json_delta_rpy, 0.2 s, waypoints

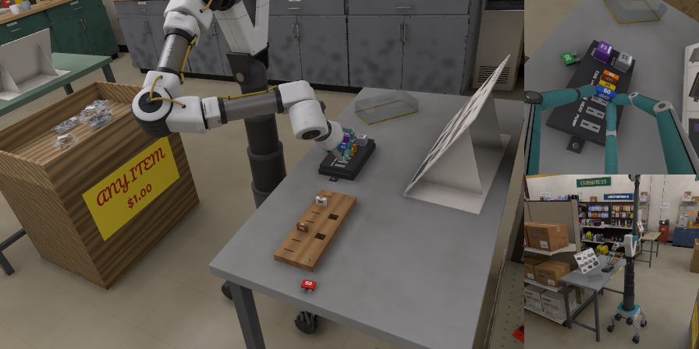R 413 -142 961, -1 73 -68, 100 -3 -5, 18, tips 0 -30 200, 3 6 202, -8 4 200. Base. Camera 884 -1143 1636, -52 65 -55, 83 54 -15

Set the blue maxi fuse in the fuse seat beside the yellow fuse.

{"arm": {"position": {"x": 1.2, "y": 5.6, "z": -6.1}, "rotation": {"roll": 0.1, "pitch": -2.2, "yaw": 1.0}, "grip": 0.02, "thumb": {"thumb_x": 0.0, "thumb_y": 17.9, "thumb_z": -4.0}, "index": {"index_x": -7.1, "index_y": -21.9, "index_z": -6.8}, "middle": {"middle_x": 1.9, "middle_y": 0.0, "middle_z": -0.6}}, "base": {"forward": 0.0, "left": -0.2, "turn_left": 0.0}}
